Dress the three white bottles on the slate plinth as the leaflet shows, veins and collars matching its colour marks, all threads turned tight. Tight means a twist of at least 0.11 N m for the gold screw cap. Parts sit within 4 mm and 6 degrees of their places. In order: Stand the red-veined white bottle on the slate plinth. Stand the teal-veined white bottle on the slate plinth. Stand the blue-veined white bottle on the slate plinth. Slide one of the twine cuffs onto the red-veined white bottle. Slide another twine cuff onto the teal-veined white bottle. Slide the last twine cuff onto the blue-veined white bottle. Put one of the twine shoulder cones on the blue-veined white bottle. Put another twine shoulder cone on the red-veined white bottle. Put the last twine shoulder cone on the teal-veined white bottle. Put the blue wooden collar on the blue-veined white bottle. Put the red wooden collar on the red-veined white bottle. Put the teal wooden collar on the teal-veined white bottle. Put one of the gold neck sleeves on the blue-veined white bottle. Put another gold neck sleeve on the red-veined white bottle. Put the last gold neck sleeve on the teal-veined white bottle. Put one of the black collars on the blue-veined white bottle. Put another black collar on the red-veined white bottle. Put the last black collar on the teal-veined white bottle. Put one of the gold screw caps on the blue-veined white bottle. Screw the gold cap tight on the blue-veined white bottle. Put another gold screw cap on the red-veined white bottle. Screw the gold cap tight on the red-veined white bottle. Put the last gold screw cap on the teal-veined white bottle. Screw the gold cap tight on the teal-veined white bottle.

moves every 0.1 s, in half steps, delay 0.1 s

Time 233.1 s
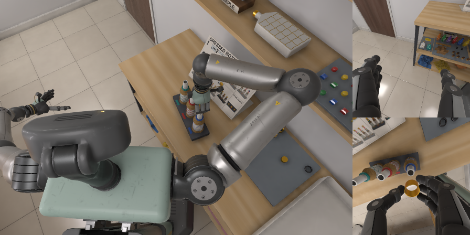C564 R522712367500600499525499403028t500478644i523519646m500524647r477519646e579615326 L319766408548557567578506438126t500576645i523426646m500427647r477426647e328692307

Rm500493498
hold
R504498499
R506498497
hold
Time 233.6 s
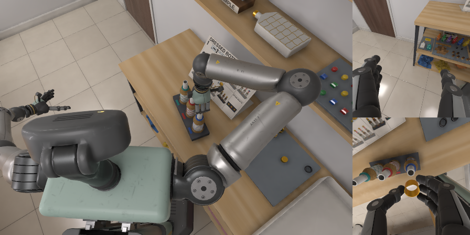C564 R522711368500600499525499403028t500478644i523519646m500523647r477519646e579615326 L319766408548557567578506438126t500576645i523426646m500427647r477426647e328692307

R503500497
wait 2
R504512499
R511530501499500499500
R518542502499500496500
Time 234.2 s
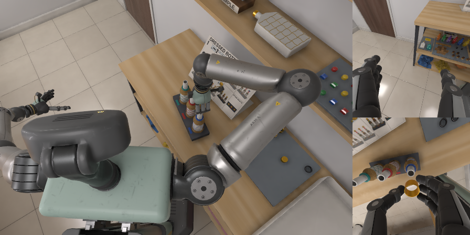C564 R523713368500600499525499403028t500478644i523519646m500523647r477519646e579616326 L319766408548557567578506438126t500576645i523426646m500427647r477426647e328692307

R517546504499500496500
R511542501497500497500
R506532497
R503526497
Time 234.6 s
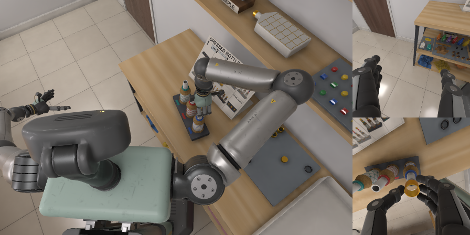C564 R526722369503600497525496403028t500478644i523519646m500523647r477519646e578620329 L320766408548557567578506438126t500576645i523426646m500427647r477426647e328692307

R503524497
R503528497
R501534499e495514512
R503538497e494518514
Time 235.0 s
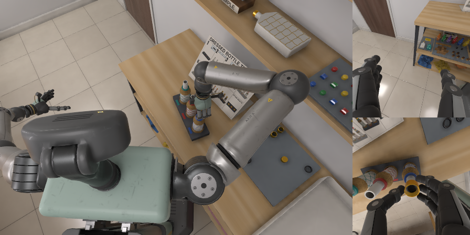C564 R526728369503600496525496403028t500478644i523519646m500523647r477519646e578624331 L319766408548557567578506438126t500576645i523426646m500427647r477426647e328692307

R503538497e504536510
R502528496t500502500m500497499e502534509
R503518497t500499500m500501500e498518507
R501508499i500501500r500501500e498508504
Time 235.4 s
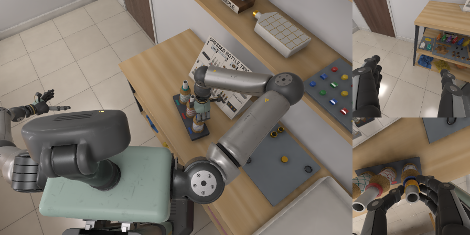C564 R526736369503600496525495403028t500478644i523519646m500523647r477519646e578629333 L319766408548557567578506438126t500576645i523426646m500427647r477426647e328692307

Rt500499500m500501500
Rt500499500i500502500m500501500r500502500
Rt500498500i500503500m500502500r500503500
Rt500494500i500506500m500505500r500506500
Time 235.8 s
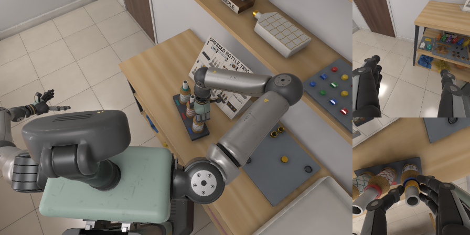C564 R526737369503600497525496403031t500476645i523520646m500525647r477520646e578630334 L319766408548557567578506438126t500576645i523426646m500427647r477426647e328692307

Ri500507500m500504500r500506500
Rm500502500
R503496497r500503501
R501474499i500502501m500499500
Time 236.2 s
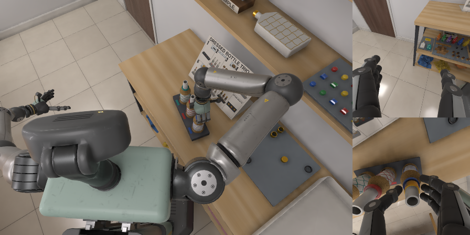C564 R526737369503600496525496403040t500471645i523527646m500529647r477526646e578630334 L319766408548557567578506438126t500576645i523426646m500427647r477426647e328692307

R501448499
R503432497
R507432496
R526450496
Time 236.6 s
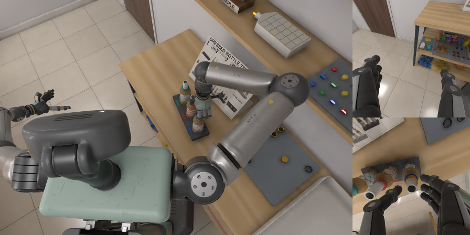C564 R526726369503600497525496403040t500471645i523528647m500528647r477528647e579626331 L319766408548557567578506438126t500576645i523426646m500427647r477426647e328692307

R548472497
R565506495
R571540493e529522472
R568564493e524530479
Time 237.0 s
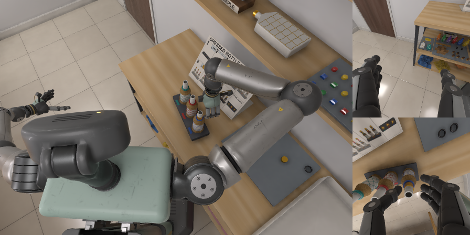C564 R537723368503600496525496403040t500471645i523528647m500528647r477528647e585625323 L319766408548557567578506438126t500576645i523426646m500427647r477426647e328692307

R561570494501500499500e519536486
R551556492e516530485
R537530494
R520514495
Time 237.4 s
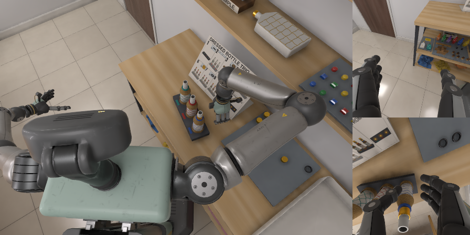C564 R549736367503600496525496403040t500471645i523528647m500528647r477528647e590632319 L320766408548557567578506438126t500576645i523426646m500427647r477426647e328692307

R509504498
hold
hold
hold
hold
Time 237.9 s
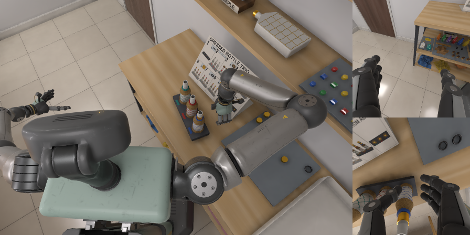C564 R551738367503600497525496403040t500471645i523528647m500528647r477528647e591633317 L320766408548557567578506438126t500576645i523426646m500427647r477426647e328692307

R500498497
R499498499
hold
R500500497
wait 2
B500501496
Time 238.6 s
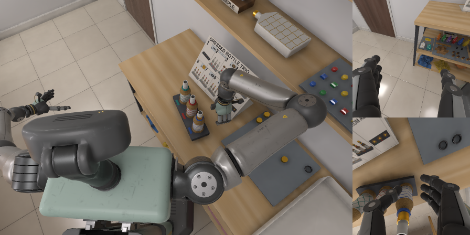C564 R551738367503600497525496403040t500471645i523528647m500528647r477528647e591633318 L320766408548557567578506438126t500576645i523426646m500427647r477426647e328692307

B502503482
B504506465
B505508456
B504508458
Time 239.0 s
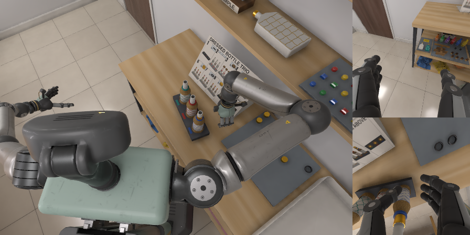C564 R555737363503600497520496402040t500471645i523528647m500528647r477528647e592633311 L326766416552557564575506434126t500576645i523426646m500427647r477426647e330692314

B503505472
hold
hold
hold
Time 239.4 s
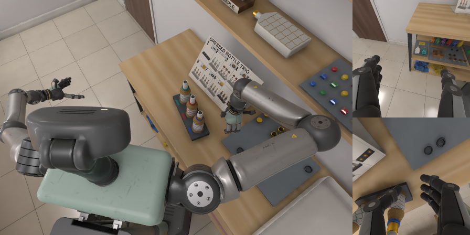C564 R561738356503600496511496401040t500471645i523528647m500528647r477528647e594633301 L338766429557557559569506428126t500576645i523426646m500427647r477426647e333692327

hold
hold
hold
R500506497e500508503 L500504497e503506503
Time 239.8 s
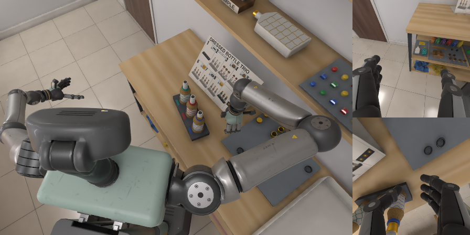C564 R561738355503600496511496401040t500471645i523528647m500528647r477528647e594633301 L338766428557557559569506428126t500576645i523426646m500427647r477426647e333692327

R500520497e500522503 L502518496e503522503
R502536496e498536504 L502534496e503536506
R501548499e497544505 L501546499e505542509
R501552499e498546507 L501548499e507542510
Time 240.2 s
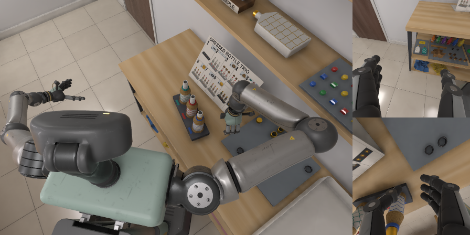C564 R561742355503600496511496401040t500471645i523528647m500528647r477528647e594637301 L338771428557557559569506428126t500576645i523426646m500427647r477426647e333696327

R501542499e498540504 L501540499e503538506
R500538497e499540501 L500536497e501538504
R502536496e499540501 L502536496e501542501
R502526496e499536499 L503526497e496540496
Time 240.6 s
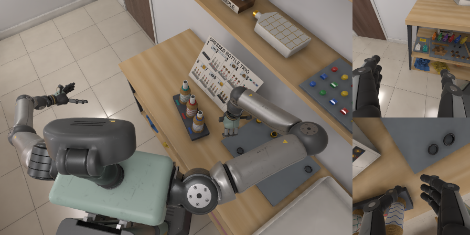C564 R561753356503600496511496401040t500471645i523528647m500528647r477528647e594647302 L338781428557557559569506428126t500576645i523426646m500427647r477426647e333705328

R500510497e500520500 Le495522494
L500498497
hold
R501502499
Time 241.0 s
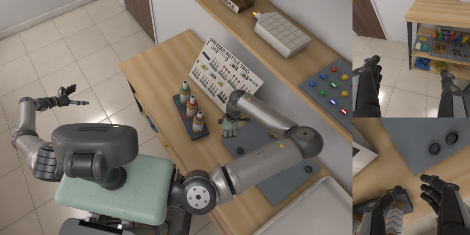C564 R561756355503600497511496401040t500471645i523528647m500528647r477528647e594652301 L338784428557557559569506428126t500576645i523426646m500427647r477426647e332710326

hold
R504500499t500498500i500501500m500501500r500502500
R524502497500502500500t500496500i500503500m500503500r500504500e508512488
R551506494500506500500e514524474
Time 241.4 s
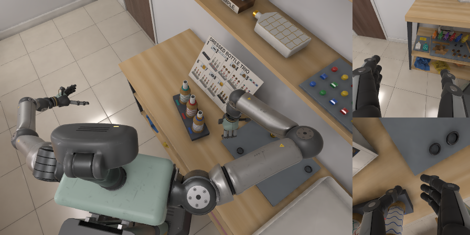C564 R562756356503600496511496401040t500470645i523528647m500528647r477528647e594652301 L338785428557557559569506428126t500576645i523426646m500427647r477426647e333710327

R579512483503510500500
R599516476503516500500
R611512474503520500500
R613508479503518500500
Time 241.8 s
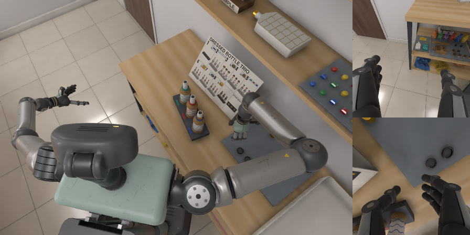C564 R577758353502600497503497400046t500467645i523531647m500531647r477531647e598657291 L338785428557557559569506428126t500576645i523426646m500427647r477426647e333711326

R612502491503516500500
R615500502501514499500
R614500511501512499500
R614502516501512499500
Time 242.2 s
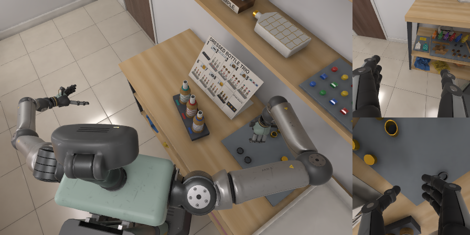C564 R602759352500600499491499400046t500467645i523531647m500531647r477531647e600660284 L338784428557557559569506428126t500576645i523426646m500427647r477426647e333711326

R611506522501512499500
R602512521501512499500e485518561
R578524516500510497500e487528557
R553534509500510497500
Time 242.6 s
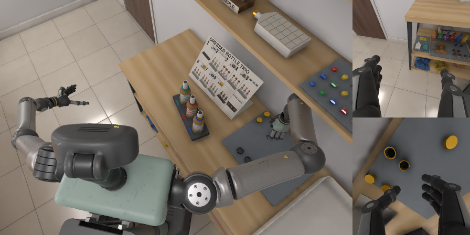C564 R625761357499600500482500402046t500467645i523531647m500531647r477531647e598662293 L338785428557557559569506428126t500576645i523426646m500427647r477426647e333710327

R529534506
R508530500501502499500
R500518497e498520504
hold
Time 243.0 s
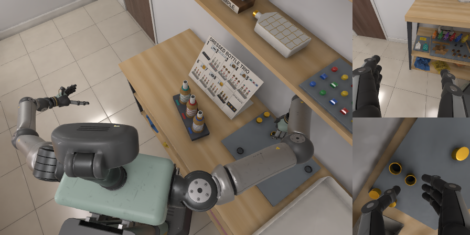C564 R633769359500600500477499403046t500467645i523531647m500531647r477531647e596667301 L338785428557557559569506428126t500576645i523426646m500427647r477426647e333710327

hold
hold
R500514503
R501530504
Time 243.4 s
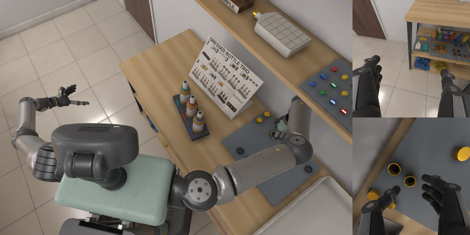C564 R633770359500600500477500403046t500467645i523531647m500531647r477531647e596669300 L338784428557557559569506428126t500576645i523426646m500427647r477426647e333710327

R501538501
R501538501t500501501i500498500m500498500r500498500
R501530499t500505501i500494500m500494500r500494500
R499520499t500508500i500491500m500491500r500491500
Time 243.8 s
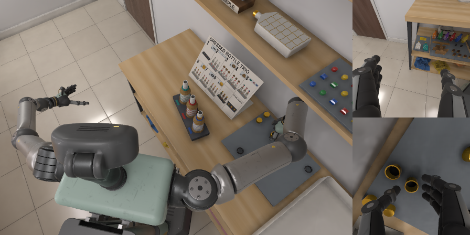C564 R633778360500600500477500403046t500467645i523531647m500531647r477531647e594673304 L338785428557557559569506428126t500576645i523426646m500427647r477426647e333710327

Rt500511500i500494500m500495500r500494500
R497500497t500506500i500494500m500494500r500494500
Rt500506500i500495500m500495500r500495500
R500498497t500502499i500498499m500497499r500498499
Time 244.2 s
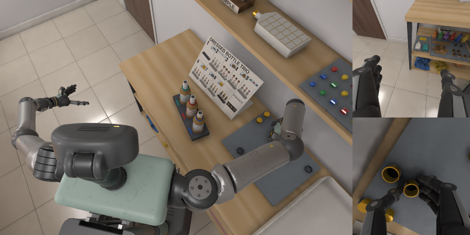C564 R633781360500600500477500403031t500475645i523523647m500524647r477524647e594675305 L338785428557557559569506428126t500576645i523426646m500427647r477426647e333710327

R500494497t500506498i500498499m500496499r500497499
R500474497
R497450497t500507498i500497500m500494499r500497500
R488438492
